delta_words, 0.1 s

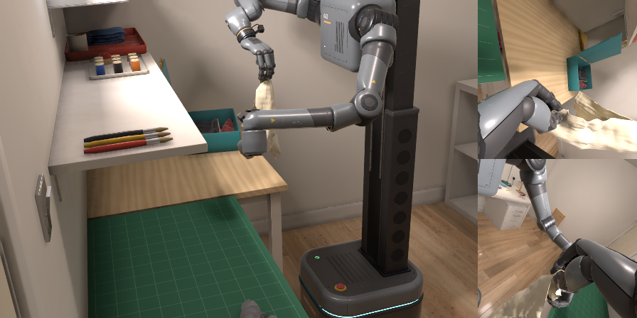R 70 427 1777, 12 98 -14, 51 -18 -84, 0, tips 14 46 120, 24 53 123, 6 58 125, -13 51 121. L 26 604 1673, 47 -2 88, 65 -67 -36, 0, tips 16 -45 121, 24 -56 124, 6 -55 123, -13 -51 121. Base. Camera 1581, -2 38 93, 100 6 0

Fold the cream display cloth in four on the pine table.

R right 5 down 4 near 4 cw 2 open 1t506516493i499490495m500492497r500500500 L left 3 up 3 near 10 tipnear 1 cw 2 tipleft 6t504482492i499514494m500505498r500500500 B500500500
